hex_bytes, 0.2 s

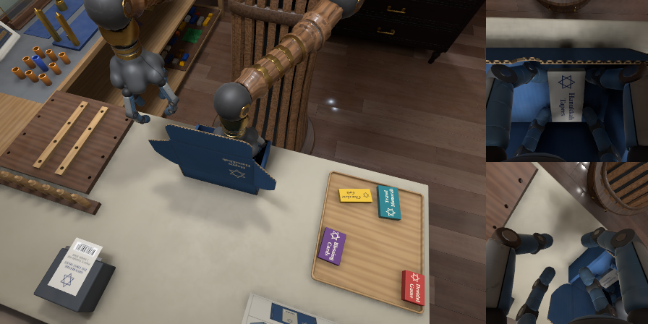R -258 585 501, 0 100 0, 93 0 -37, 67, tips 0 -43 178, 44 0 179, 0 43 179, -43 0 179. L -30 734 394, 0 100 0, 88 0 48, 83, tips 0 51 178, 52 -1 178, 2 -51 178, -51 1 178. Base. Camera 1555, -1 88 48, 100 2 0

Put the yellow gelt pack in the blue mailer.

800800800800800800A748008008008008008008008008008008008008148195C980080080093D800800800800800800800800800800800800800800800
